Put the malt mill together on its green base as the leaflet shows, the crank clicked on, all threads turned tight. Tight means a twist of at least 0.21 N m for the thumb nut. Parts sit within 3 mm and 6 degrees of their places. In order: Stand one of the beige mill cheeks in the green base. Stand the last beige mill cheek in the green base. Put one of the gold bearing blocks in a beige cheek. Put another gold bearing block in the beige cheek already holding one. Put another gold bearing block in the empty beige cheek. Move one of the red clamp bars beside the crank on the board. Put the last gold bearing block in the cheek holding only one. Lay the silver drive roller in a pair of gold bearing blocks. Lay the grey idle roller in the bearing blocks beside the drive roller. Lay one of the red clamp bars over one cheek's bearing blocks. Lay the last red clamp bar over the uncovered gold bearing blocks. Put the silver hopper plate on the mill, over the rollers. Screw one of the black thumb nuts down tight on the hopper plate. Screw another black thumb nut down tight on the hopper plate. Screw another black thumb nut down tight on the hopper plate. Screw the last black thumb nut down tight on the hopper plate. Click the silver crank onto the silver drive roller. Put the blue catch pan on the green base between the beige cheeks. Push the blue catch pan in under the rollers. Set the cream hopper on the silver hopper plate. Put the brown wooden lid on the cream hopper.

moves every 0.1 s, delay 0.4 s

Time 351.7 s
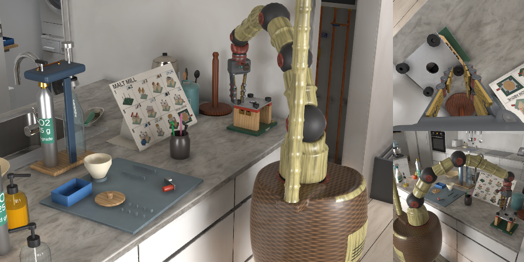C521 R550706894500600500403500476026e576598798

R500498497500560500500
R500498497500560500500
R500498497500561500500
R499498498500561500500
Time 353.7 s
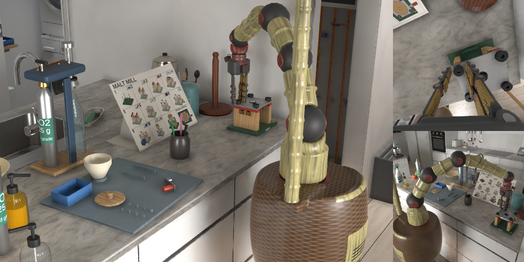C521 R550706893501600500574499567036e576599798

R500498499500446500500
R501498499500447500500
R501498498499447500500
R500498498499446500500
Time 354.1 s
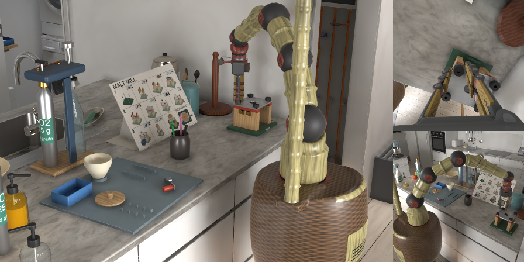C521 R550706893500600501504499600036e576598798

R500498499500446500500
R500498499500446501500
R501498498500446500500
R501498498500446500500
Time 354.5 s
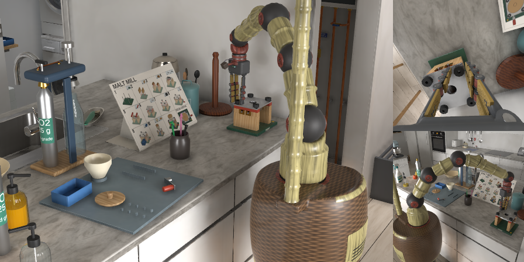C521 R550706893500600500439500579036e576598798

R500498498500446500500
R500498499500446500484
R500498499500446500500
R500498498500450500500
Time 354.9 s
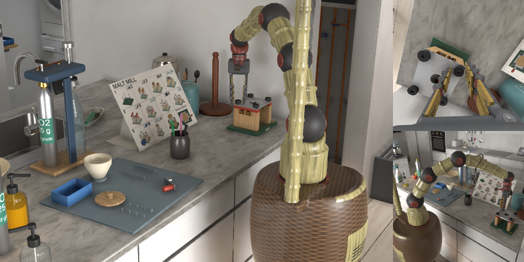C521 R551706893500600500400500501036e576599798

R500498498500469500500
R500498498500488500500
hold
hold
